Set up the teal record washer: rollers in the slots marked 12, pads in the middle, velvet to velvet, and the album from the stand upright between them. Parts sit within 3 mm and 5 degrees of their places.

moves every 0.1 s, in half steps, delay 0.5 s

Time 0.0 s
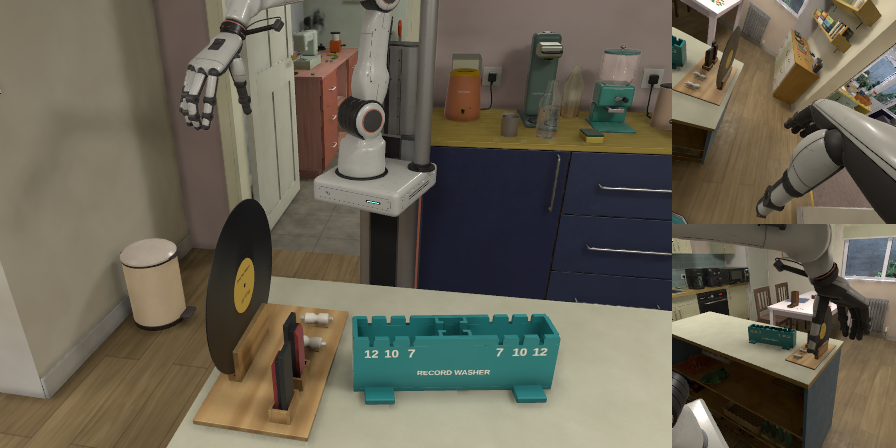C525 R431578575500600501449501414137t521485675i530648677m506649678r482650673l460647646e533511659

hold
Ri499500500m500498500
Ri497500500m500473498r500485502l500497502
Ri494500500m501437479r501441491l502469509
Ri493500499m502424446r502417458l509424494
Rm503448440r503432425l510415454
Rm502480459r502471436l506449436
R500500500m501496485l501487453
Rm500499491r501500493l500502483
Ri500501500r501500498l501502492
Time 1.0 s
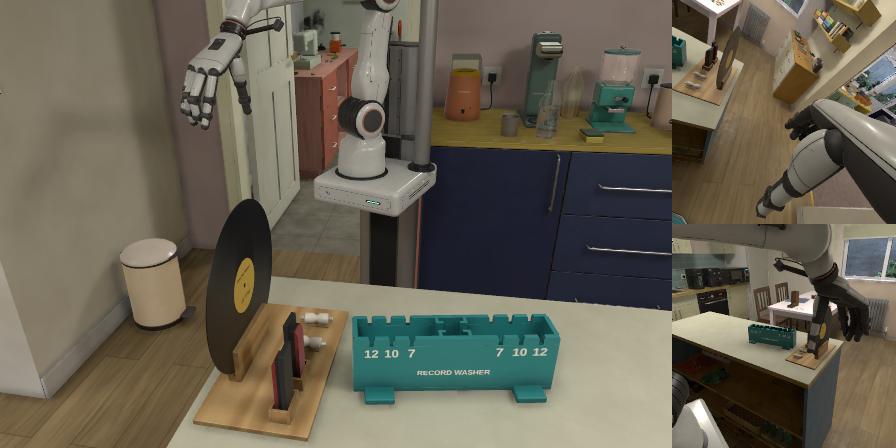C525 R431578575500600501449501414126t521485675i526648677m506614673r482623674l461636651e533511659

R501496502t500506501i500496500
R501494502t500511501i500490500
R500494500t500514501i500488500
Rt500513500i500489500
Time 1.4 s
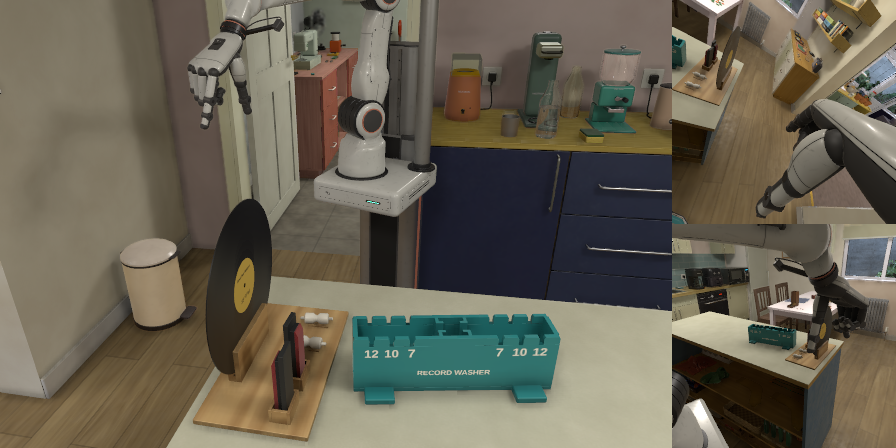C525 R431578575500600501449501414097t521484675i522643678m509562612r485557596l469554593e533511659

Rt500512500i500488500
Rt500512500i500488500
Rt500512500i500489500
Rt500511500i500489500
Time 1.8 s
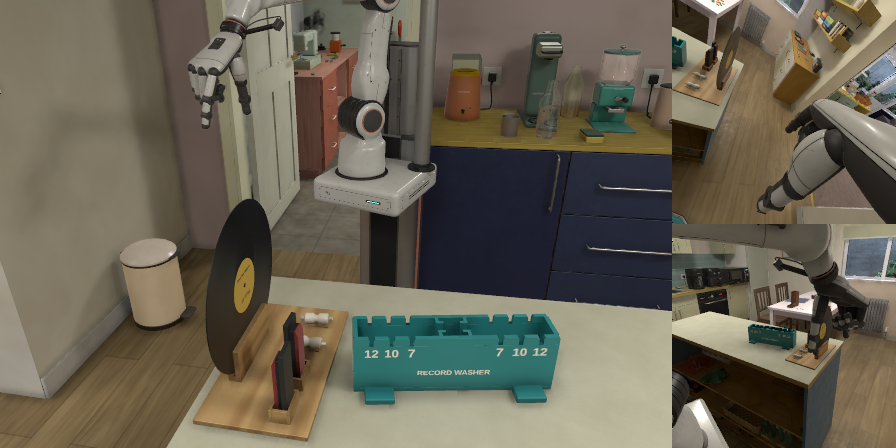C525 R431577576500600501449501414088t522491676i522637678m509562606r486557594l470556585e533511659

Rt500510500i500488500 B501504500
Rt500510500i500488500 B504512500
Rt500510500i500488500 B507522500
R504500498t500510500i500495500 B510531500
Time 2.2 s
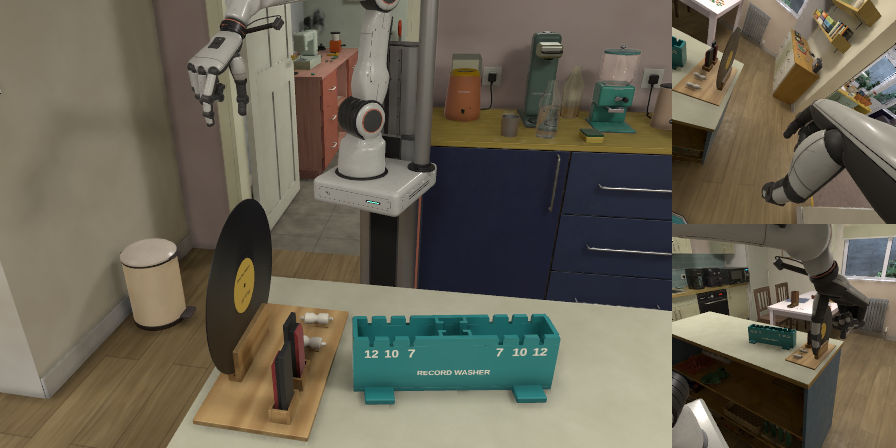C525 R431577575500600501449501414063t522507677i522621678m509562606r486557594l470556585e533511659

Rt500510500i499495500 B512539500
Rt500501500i500495499m500500499r499500499 B514546501
Rt500510498i501484497m500500497r499501497l500500497 B516552501
Rt500503500i500499500m500501500r500501500l500500499 B517556500
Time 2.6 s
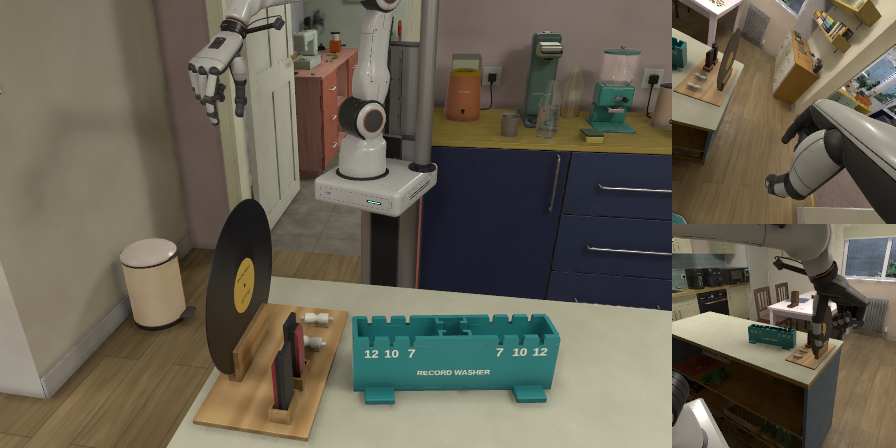C525 R432577574500600501449501414042t522521677i522606678m509562606r486557594l470556585e534511657

Rt500508499i500495499m500500499r500500499 B519560500
Rt500499501i499507501m500500502r500500501l500500501 B520563501
Rr500500501 B520563501
Ri499505501 B519563500
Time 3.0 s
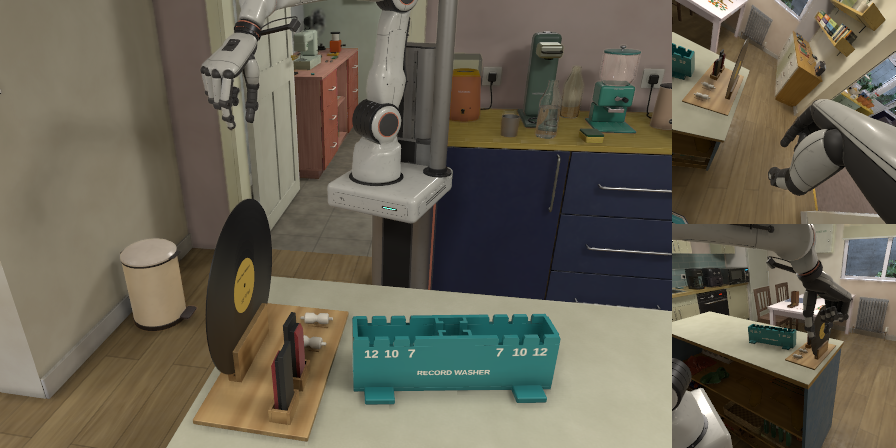C525 R444577561500600501449501414027t521532677i522599678m509562605r486557594l470556585e546511644

B519561500
B518558501
B517556501
B515550500
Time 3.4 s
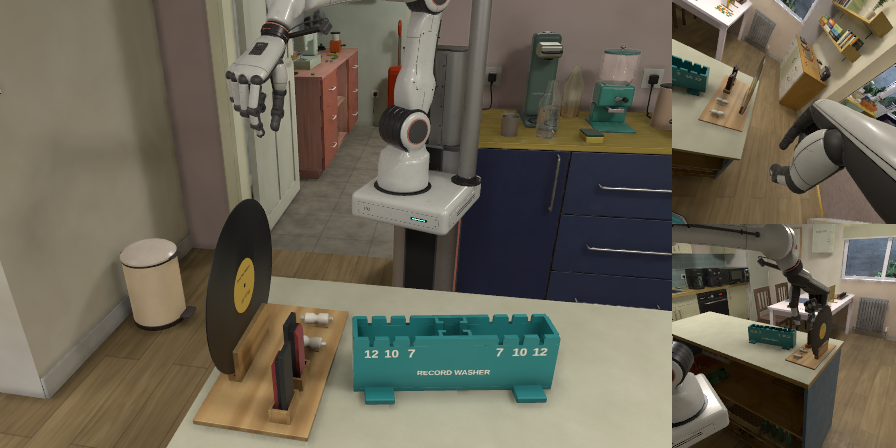C525 R463577540500600501449501414018t522538676i522592677m509562604r486557593l470556584e565511624

B513543500
B511535500
B508526500
B506517500
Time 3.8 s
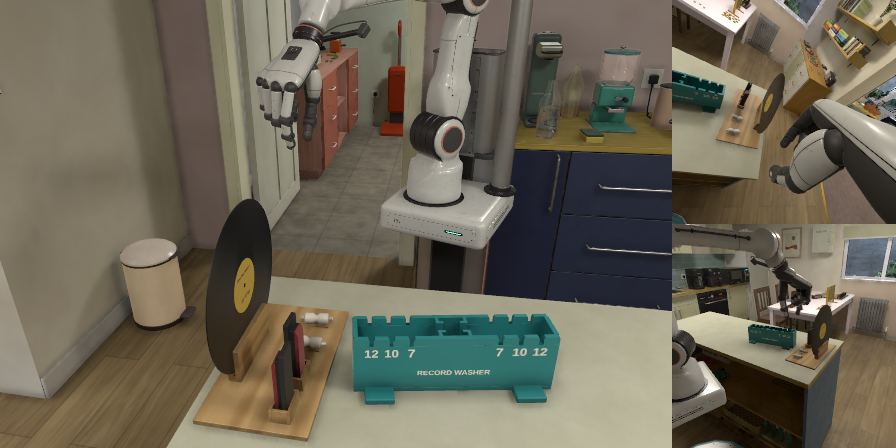C525 R482577519500600501449501414023t521536677i522597678m509562606r486557594l469556584e584511603

B503508500
hold
hold
hold
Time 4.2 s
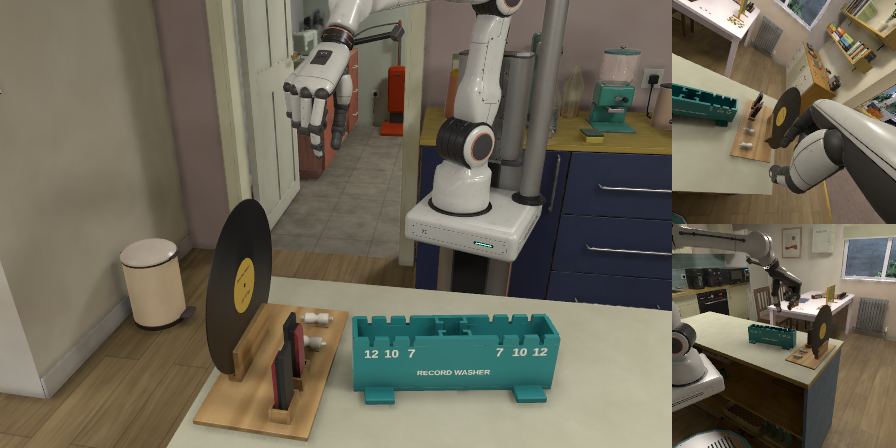C525 R497577503500600501449501414023t521536677i522597678m509562606r486557594l469556584e598511587

hold
R500510496
R498526488500498500500
R495548475502492504500
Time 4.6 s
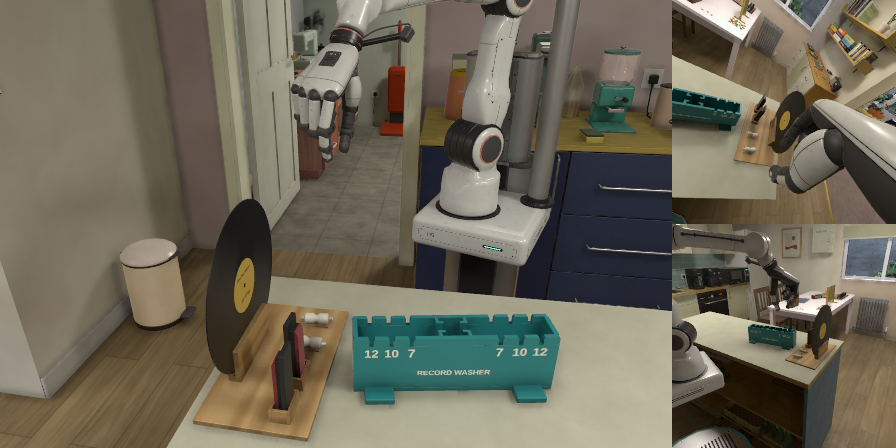C525 R500577500500600501449501414023t521536677i522597678m509562606r486557594l469556584e601511584

R492568465501486506500
R494584455500478509500
R493592449499472510500
R493596449498472508500
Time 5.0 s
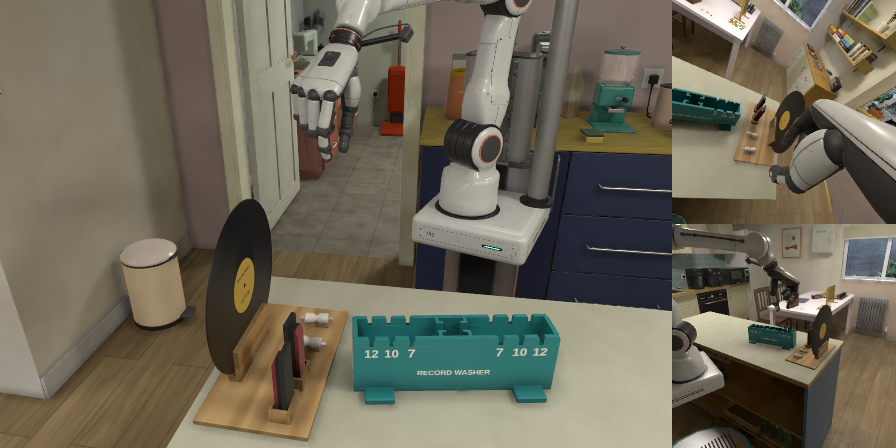C525 R499578500500600501449501414023t521536677i522597678m509562606r486557594l469556584e600511584

R490596453497476506500
R490596453496478505500
R490594453495482503500
R489598456494484501500
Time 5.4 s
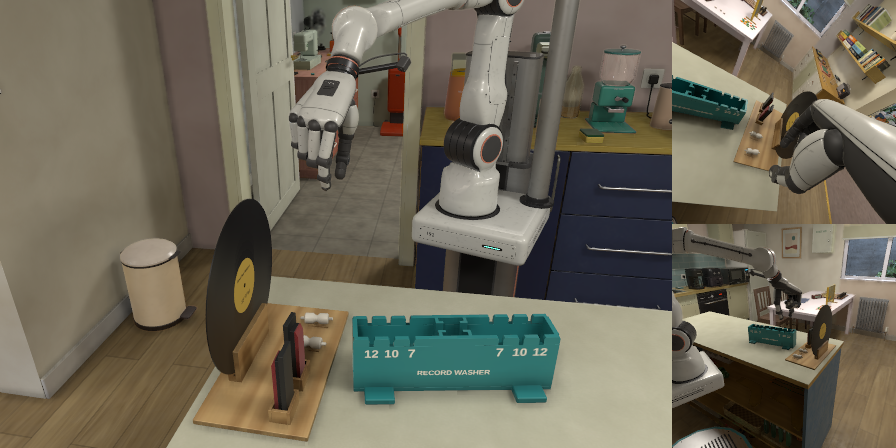C525 R498592492496600502459500409023t521536677i522597678m509562606r486557594l469556584e594510580

R490598460494484501500
R490590465496486500500
R493580470496490500500
R496558480496494502500
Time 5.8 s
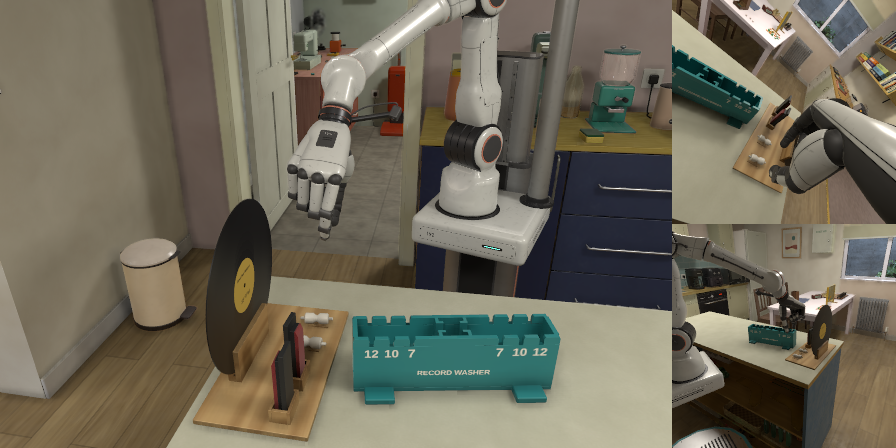C525 R496613481492600501477499403023t521536677i522597678m509562606r486557594l469556584e581510571

R497534490
R499514498
hold
hold
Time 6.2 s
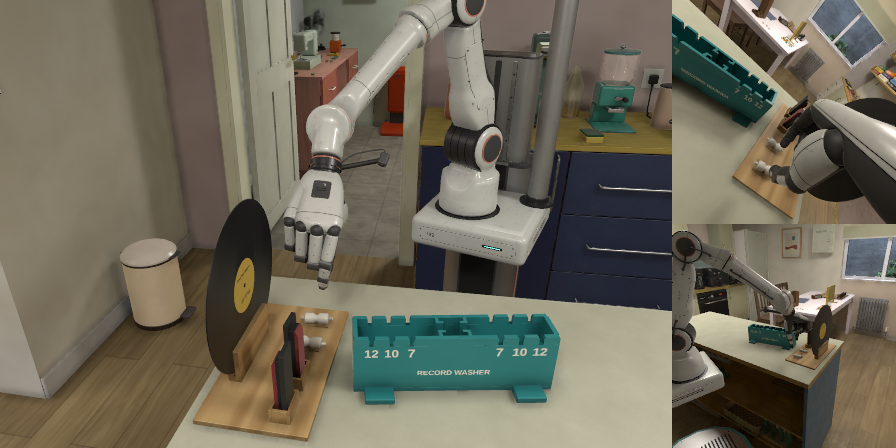C525 R493634472492600498489497401023t521536677i522597678m509562606r486557594l469556584e566514559

hold
hold
hold
hold
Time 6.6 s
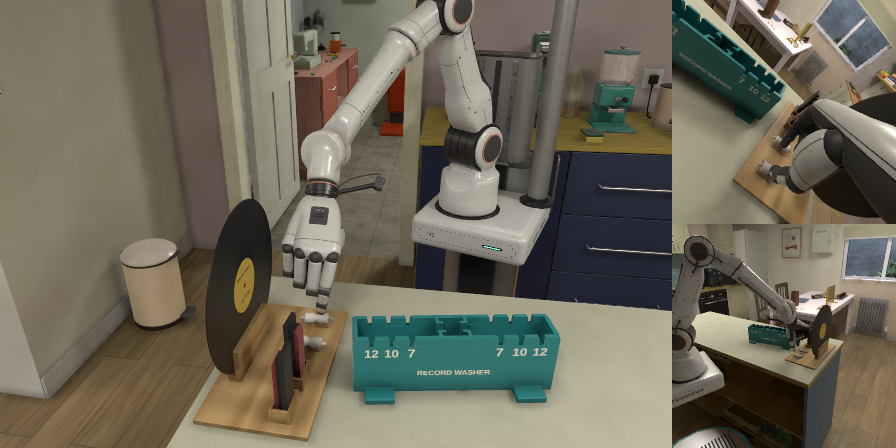C525 R492644469492600497492496400023t521536677i522597678m509562606r486557594l469556584e560517554

hold
R505506509499498498500
R508516514t500504500i500497500
R507526512t500506500i500495500
R505530509i500495500
R503528505t500505500i500495500
R501520502t500504500i500495500
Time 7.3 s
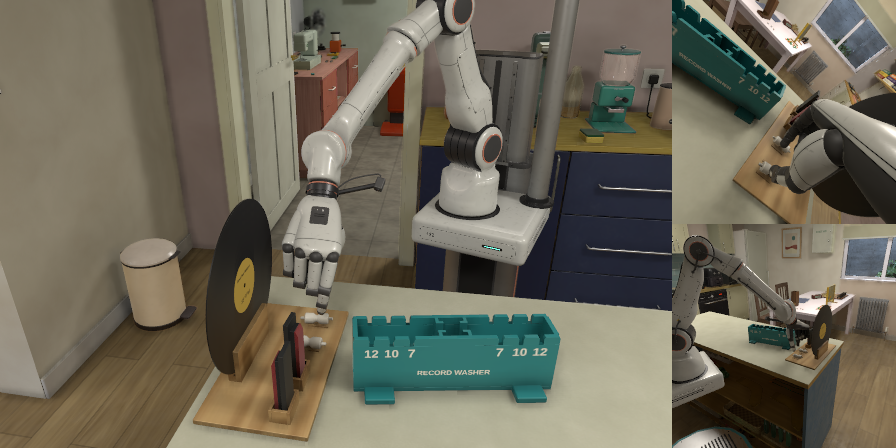C525 R492643469492600496492496400023t521536677i522597678m509562606r486557594l469556584e560517555

R501512502t500504500i500495500
R501504502t500504500i500494500
Rt499504500i500494500
Rt499504500i500494500
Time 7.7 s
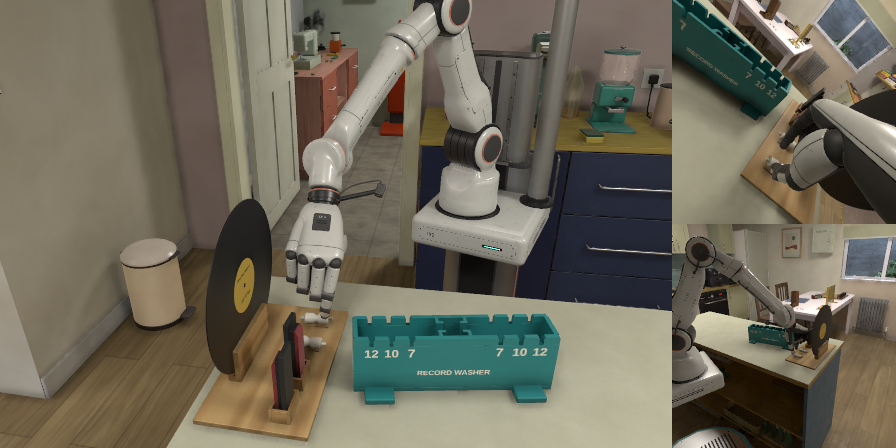C525 R494649471493600496492495400015t522541677i522593678m509562606r486557594l469556584e558518554

Rt500505500i501494500
Rt500505500i501494500
Rt500505500i501494500
Rt500505500i501494500
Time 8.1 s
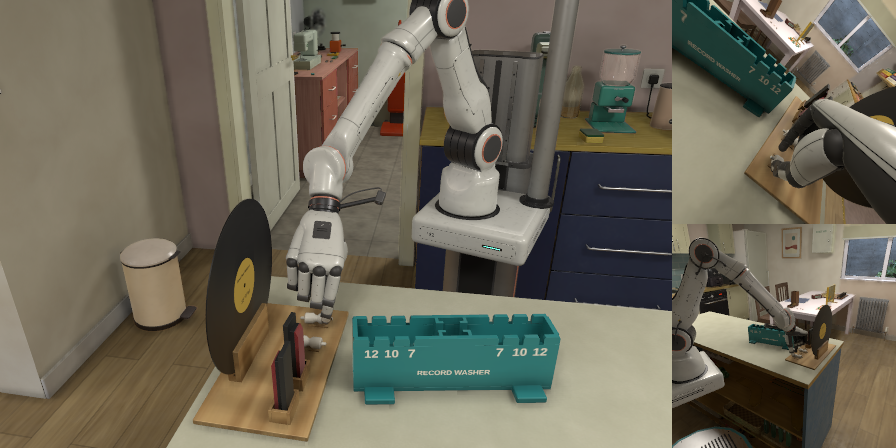C525 R494652471493600496492495400007t522546677i522587678m509562606r486557594l469556584e557519553

Rt500501499i500498499
R501500502t500504499i500495498m500500499r500500499
Rt501506498i501493497m500500496r500500496l501500497
Rt501511498i501493498m500499495l501501496
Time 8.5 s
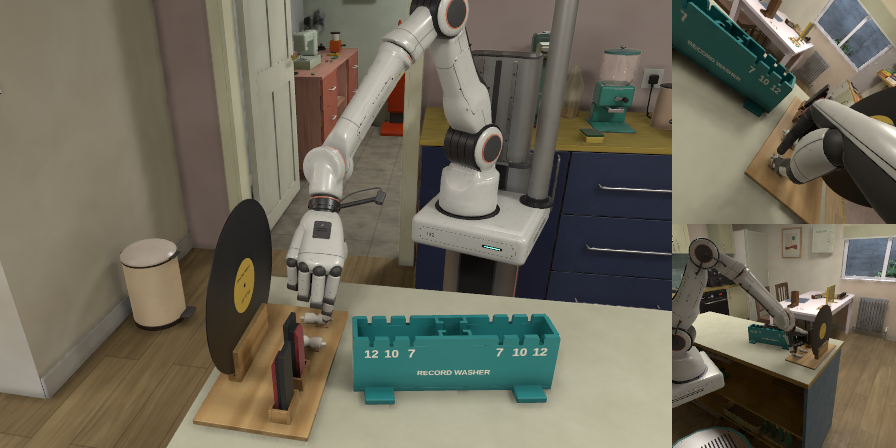C525 R494652471493600496492495400000t521552677i523580679m509562606r486557594l469556584e557519553

R501498502i501495498m500500495r500500496
R501486502i501496499m500500495r500500496l501501497
R504472500t500507499i500499500m500501497r500501497l500500498
R520454491503508496500t500505499i500501500m500500501r500501500l500499500
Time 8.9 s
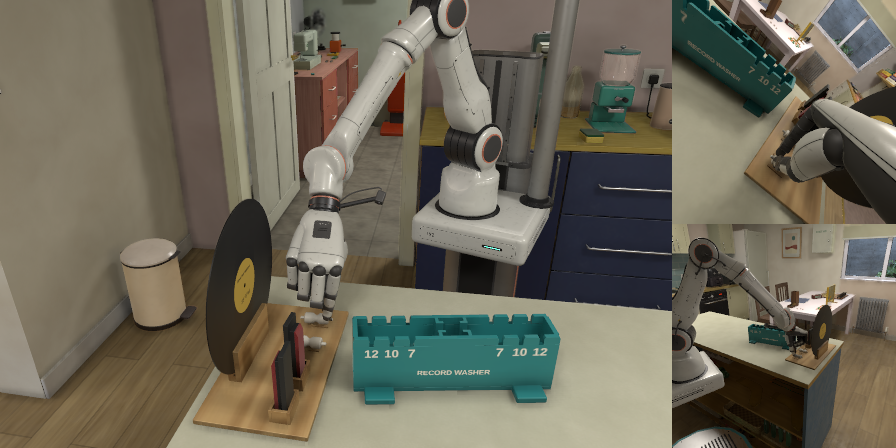C525 R494652471493600496492495400000t521553677i524573678m509562605r486557594l469556584e557518553

R537440480508518493500t500507498i500496499m500500503r500500502l500499502
R557432471509520491500t500504499i500499500m500500503r500500503
R568430465506520490500t500505499m500500503r500500503l501500503
R572434465506520490500t501507498i501496498l501500501
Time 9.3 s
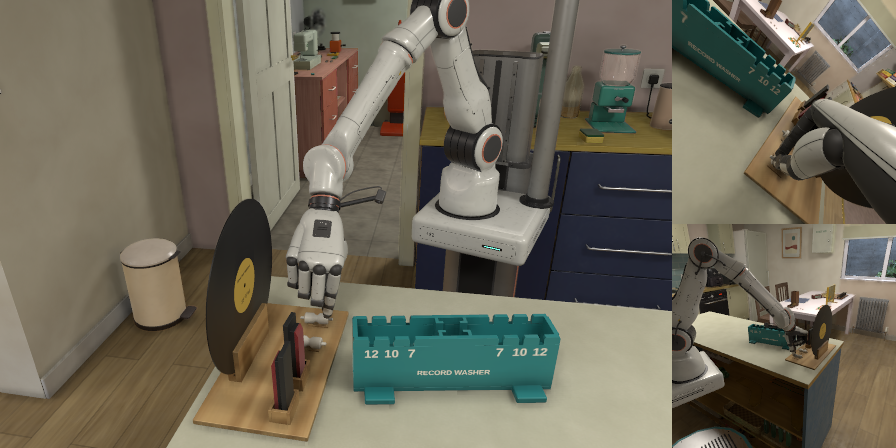C525 R494651471492600496493495400000t521555677i524571678m509562599r486557588l470557580e557518553

R576434463508520489500t501506499i501496499m500500501
R575440466507520487500t501503499i500499500l500500501
R575442466507522487500i500501500m500500502r500500501
R573448467508526489500t500503499r500500502l500500502
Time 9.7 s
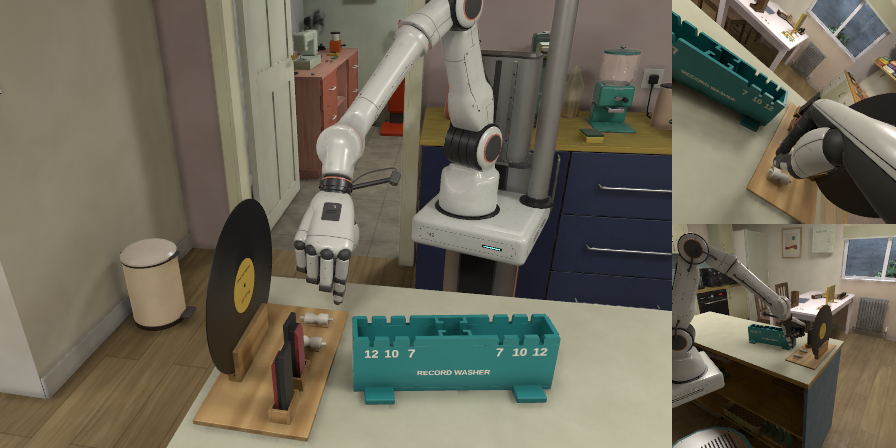C525 R501639467497600500482500402000t521556677i523574679m509562600r486557589l470556581e567514557

R571454468508528489500m500500502
R576456468509532488500t500503499i499502500
R578466468514538488500m500500501
R584472466517544489500i500502501
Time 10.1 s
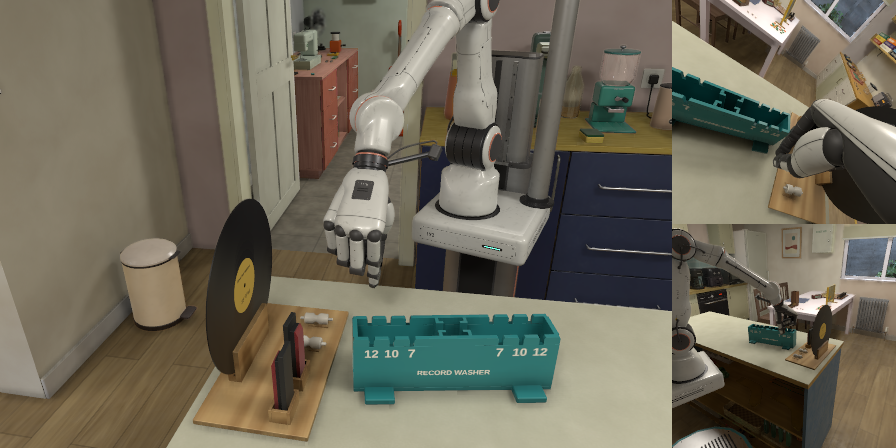C525 R518625459505600505467506406000t521556678i524574679m509562602r486558591l470556582e577511562

R587486464520548487500r500499501
R593498461521554484500
R593516461523554483500t500504498i500499499r499500500
R591526462522552481500m500500499r499500499
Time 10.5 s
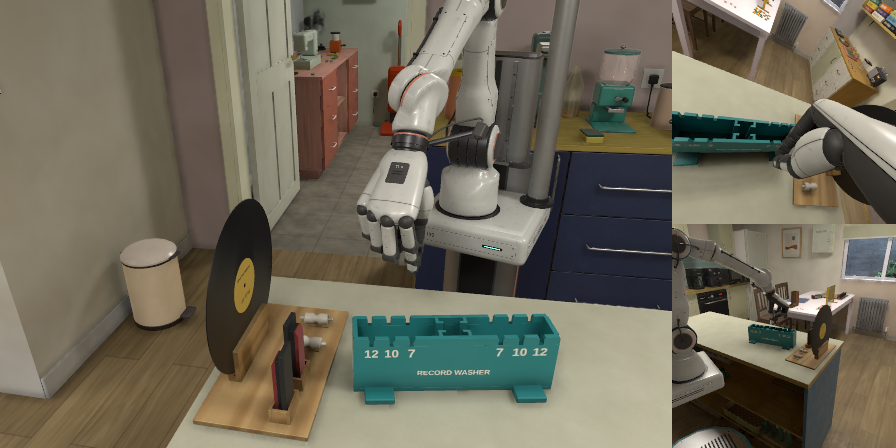C525 R534615452514599509449515415000t521555678i524572678m509562604r486558593l470556584e582511564

R586538462521550480500t500504499r500500498l500500499
R579544466518546479500i500502500m500500499
R569546471514540481500t501505499m500500499
R550540479511532483500t501504499i500503501
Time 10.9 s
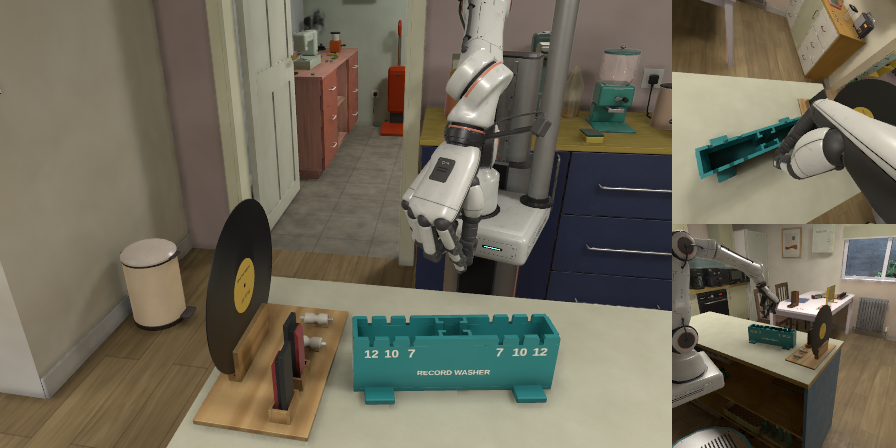C525 R554611443527595514424530443000t521556677i524574679m509562605r486557594l470556584e583512555

R530532488506524485500m500500501r500500501l501500501
R513522495501514490500t500503499
Rt500505498i500500499m500501500r500501500l501500500
R499502503i500499499m500500498r500501498l500500499
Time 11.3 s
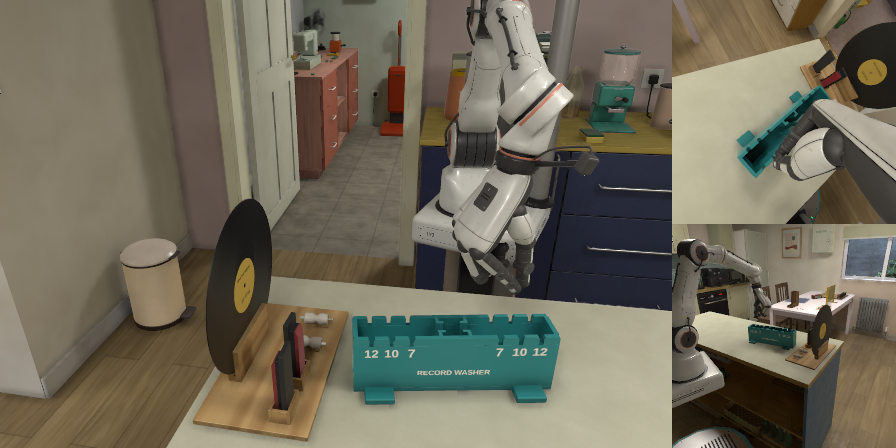C525 R574618435545588513414547481000t520554677i524571678m509562604r486557592l469556583e584519537

Rm500500497l500500498
R500498504500500500500t501504499i500502500m500500499
hold
hold
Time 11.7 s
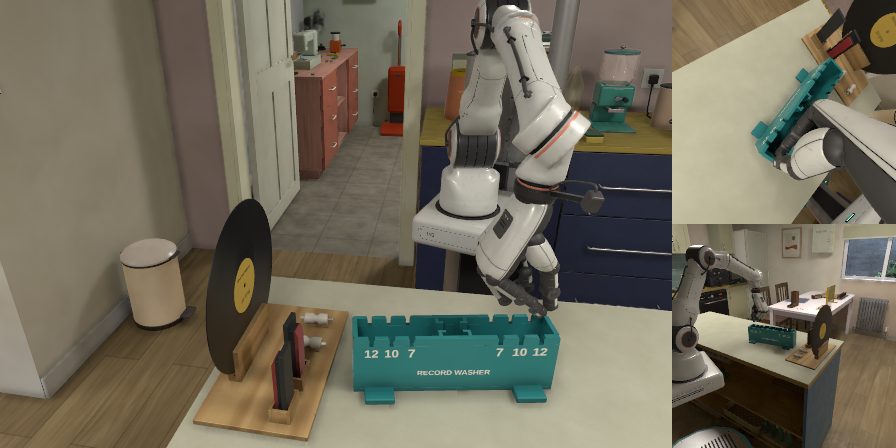C525 R583625431555583509416555500000t521556677i524574679m509562604r486557593l470556584e584523530

R497498504t500504499
Ri500503501l500500501
Rr500500501
Ri500503500
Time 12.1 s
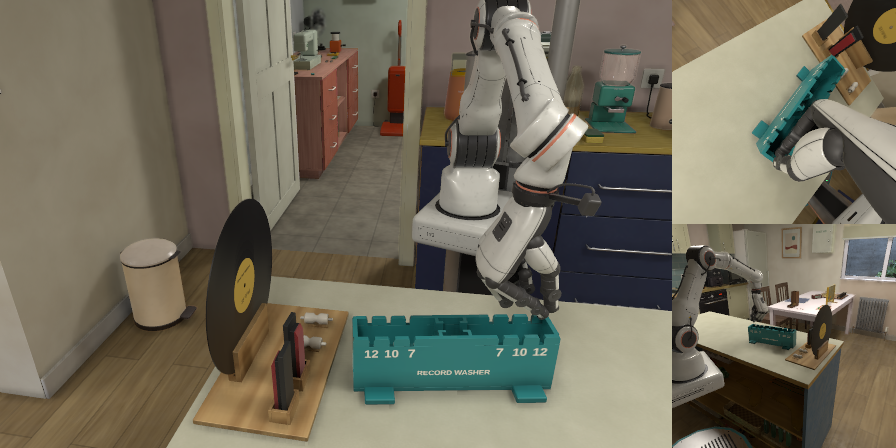C525 R583625431555583508417556500000t521555677i524572678m509562602r486558591l470556582e584523529

Rt500504498i500500499m500500499r500500499l501500499
Rm500500498r499500497l501500498
Rt500503499i499502500r500500498
Rt501505499i500502500r500500499
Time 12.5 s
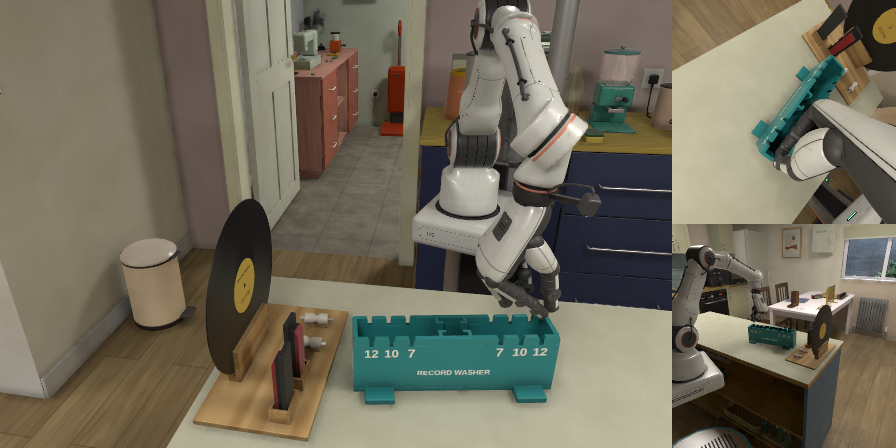C525 R583625431555583508417556500000t521555677i525573678m509562602r486558591l470556582e584523529

Rm500500499r500501499l500500499
Rt500504498i500503500
Ri500503500
hold
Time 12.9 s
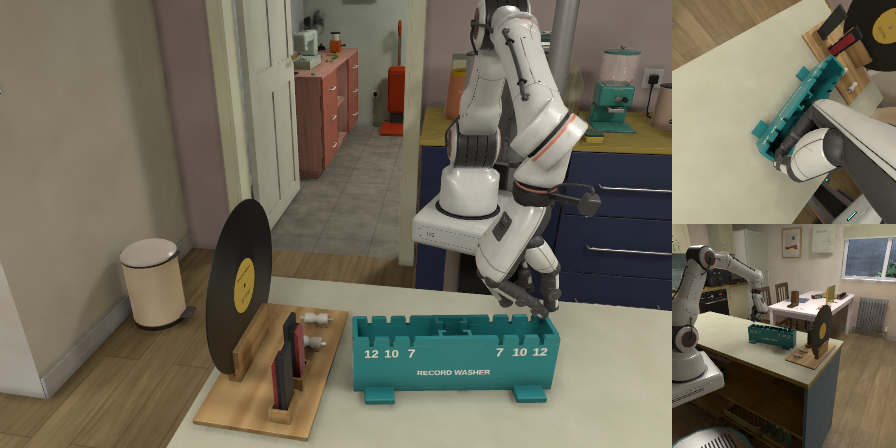C525 R583625431555583508417556500000t520554676i525571678m509562601r486557590l470556581e584523529

Rt501505499m500500499
R496498505500498500500t501503499i500505500
R489498506499494503500t500493500i499514502m500500502r500499502l501500501
R478494510499486507500t500482500i498525503m500500505r500500503l500500502
R464486517497476511500t500479500i497526501m500500506r500499504l500500503
R449472523494466515500t500486500i497520499r500500503
R438454529492458518500i498508498l501500502
R431440533488452520500t500499500i499503499r500500501
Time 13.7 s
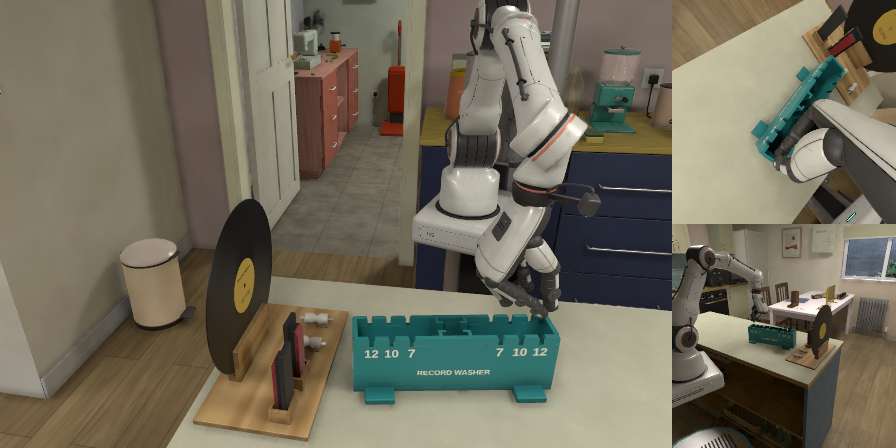C525 R582626431555583509417555499000t521554676i525572678m509562599r486558589l470556580e584523529

R428434535486452521500t500501500
R424436537483452519500
R419442540482452517500
R417456543483454514500
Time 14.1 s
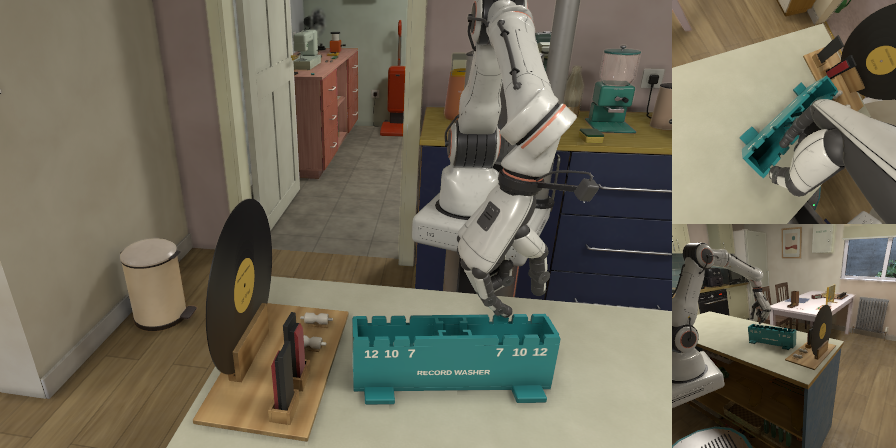C525 R573622435544588517414547479026t521533676i522600680m509562606r486557593l469556583e583521533

R410476545482454512500
R409502543481456511500t501501501
R408524544482462510500
R413540541486468508500
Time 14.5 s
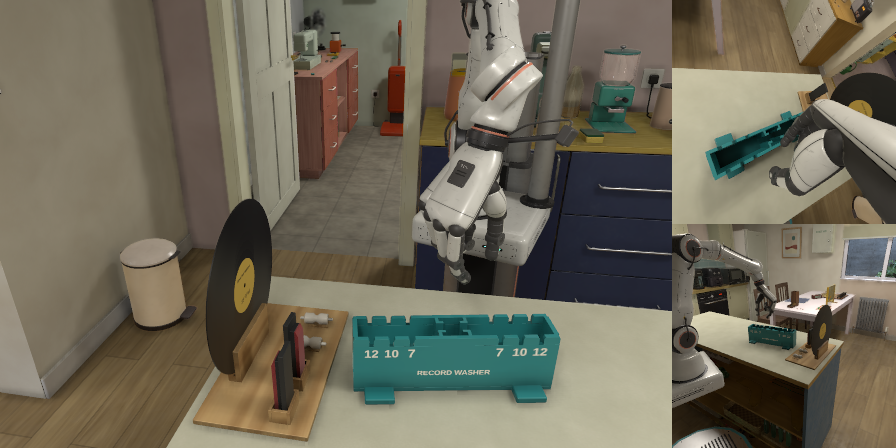C525 R555609442524595520423531444026t521534676i522600679m509562606r486557594l470556584e583514549

R418550538488472507500
R422558536489476506500
R423564535489480506500
R423566535492482507500
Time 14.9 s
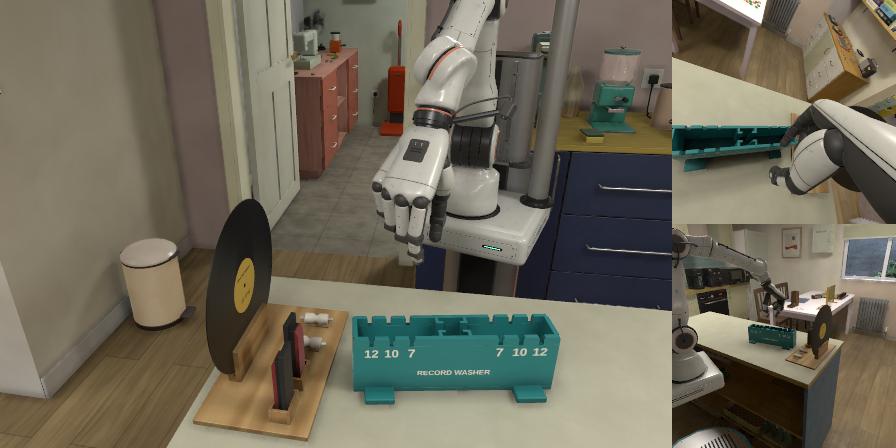C525 R535606451510599513446516417026t521534677i522600679m509562606r486557594l470556584e583511564

R422566536493482508500
R423564535493484508500
R424564537494486510500
R431566536495488512500
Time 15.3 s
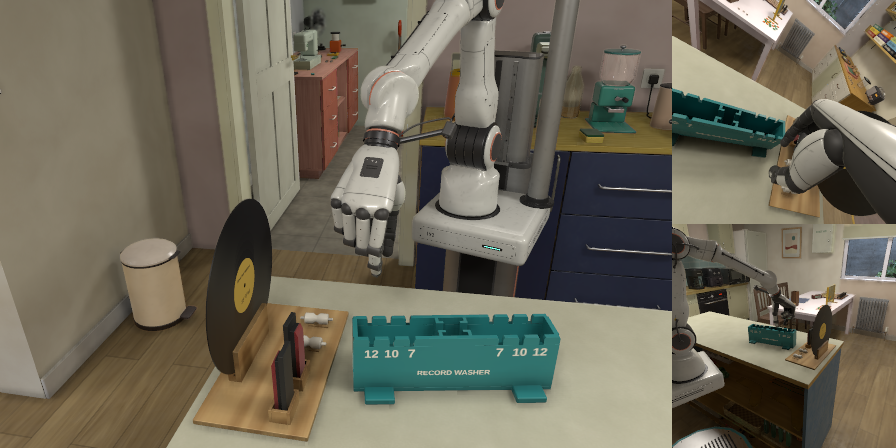C525 R517617459504600506464507407025t522535677i522600679m509562606r486557594l470556584e580511565

R443566529497488511500
R461558521498488508500
R480542513496492505500
R494526506497496504500
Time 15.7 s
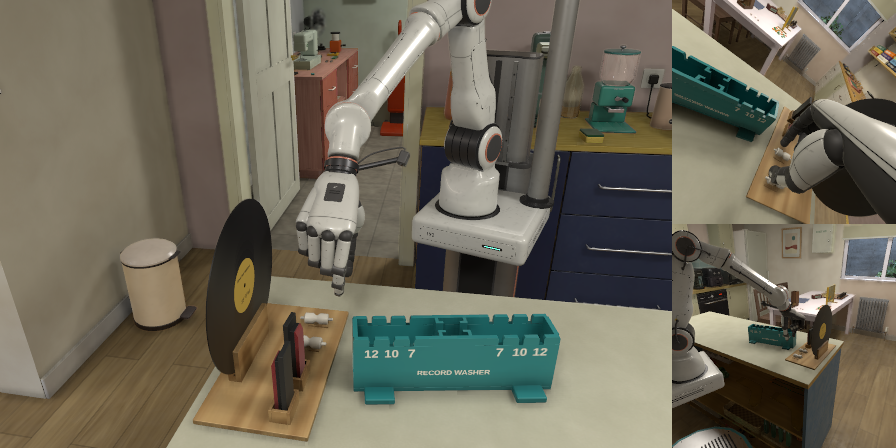C525 R500632467498600501477501403025t522535677i522600679m509562606r486557594l470556584e570513560

R501510502499498503500
hold
hold
R503506501
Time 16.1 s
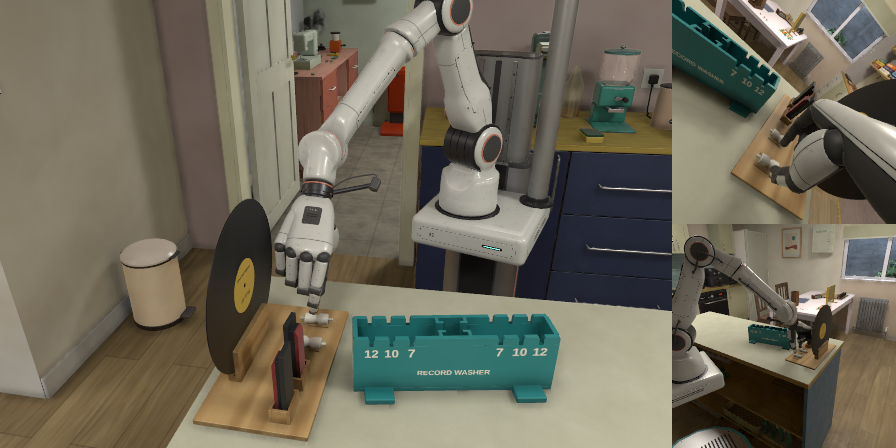C525 R488646472492600498486497401025t522535677i522600679m509562606r486557594l470556584e559517555

R504514500t500504500i500497500
R504520500t500506500i500495500
R502522499t500506500
R501520502t500505500i500495500
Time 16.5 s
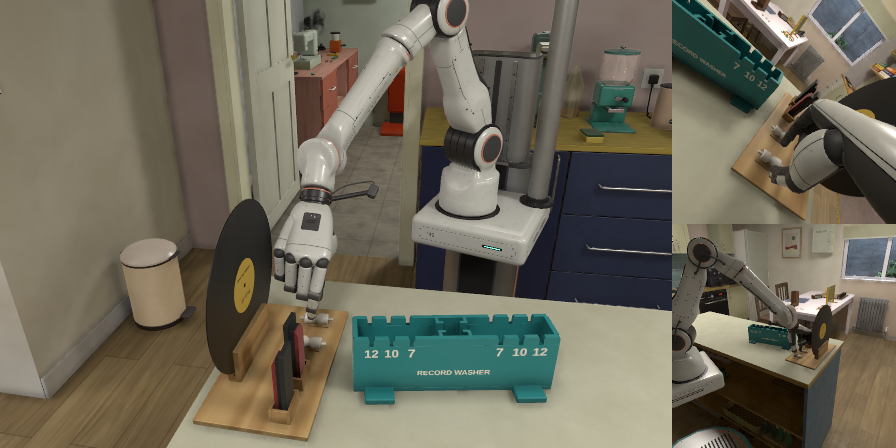C525 R488648472491600497487496401025t522535677i522600679m509562606r486557594l470556584e557518554

R501516502t500505500i500495500
R501508502t500505500i500495500
R501502502t499505500i500495500
Rt499505500i500495500
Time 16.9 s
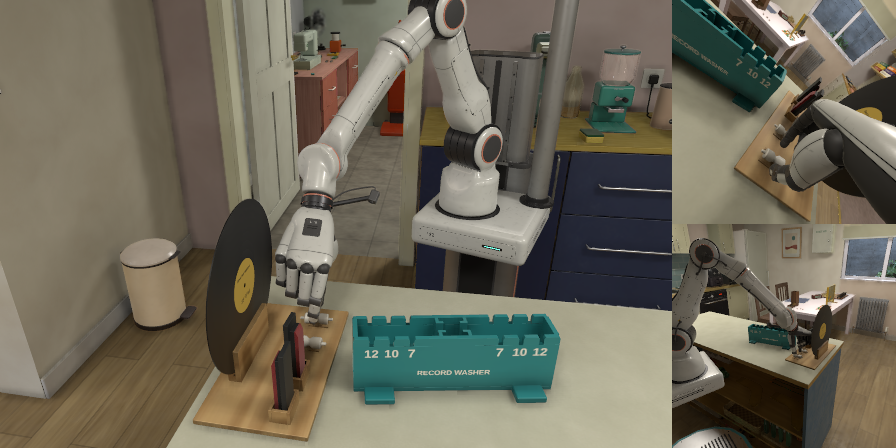C525 R489652472492600497487496401019t522540677i522597679m509562606r486557594l470556584e556519553

Rt499505500i500494500
Rt500501500i500495500
Ri500494500
Ri501493499
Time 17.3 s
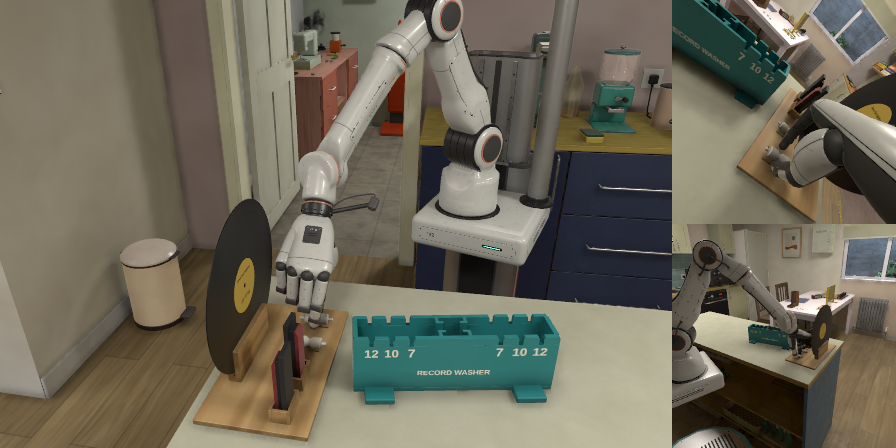C525 R488655472491600497487496401010t522546677i522591679m509562606r486557594l470556584e554520551

hold
Rt501507498i501496498m500500499r500500499l500500499
Rt501511497i501495498m500499495r500500496l500500496
hold
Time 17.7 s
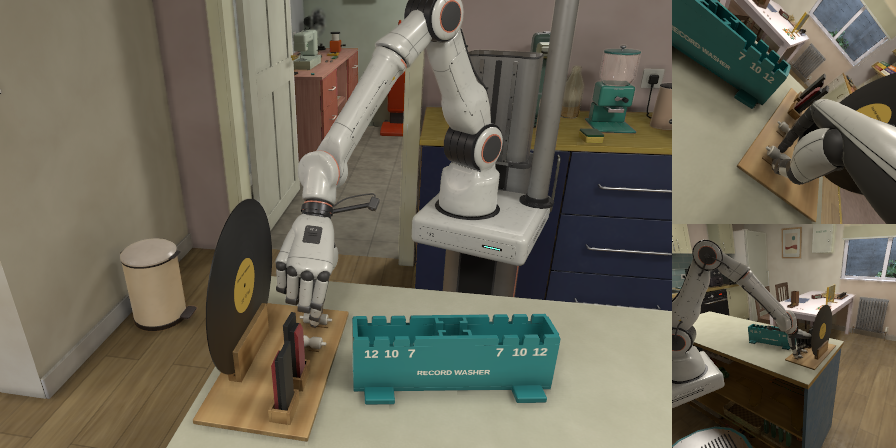C525 R488655472491600497487496401004t521549677i522585679m509562606r486557594l470556584e554520551

R503484501t501508498i501493498m500500495r500500496l501501496
R504468500500502500500i501492498m500500495r500500496l501501497
R520452491504510498500r500500496l501501497
R539444483506516494500m500500496r499501496l500501497
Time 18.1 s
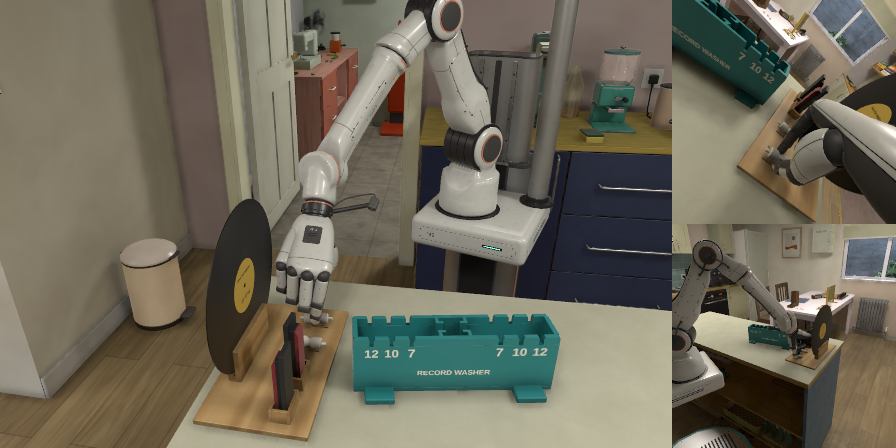C525 R488655472491600497487496401003t521548677i523582679m509562605r486557593l470556584e554520551

R556434474507518492500t501507498i501493498m500500496r499501496l500501497
R570432469506516490500t501509497i501492497m500500496r500501496l500501497
R577434465506516490500t501510497i501491497m500500496r500501497l500501497
R579436466505516488500m500501497r500502497
